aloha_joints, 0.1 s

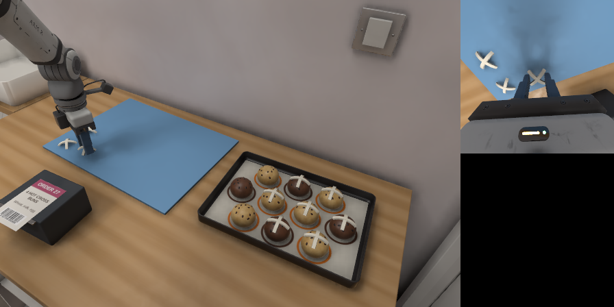R joints -29 47 94 0 39 49, 567 278 40, 0 -1 -100, -33 -94 1, 30. Torso joints 556. Base. Camera 182 -363 558, 68 37 -63, 50 -86 4
[-0.503, 0.823, 1.649, -0.008, 0.673, 0.847, 0.27, 0.556, 0.000, 0.000, 0.000]

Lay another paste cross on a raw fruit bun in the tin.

[-0.450, 0.737, 1.696, -0.008, 0.713, 0.841, 0.25, 0.556, 0.000, 0.000, 0.000]
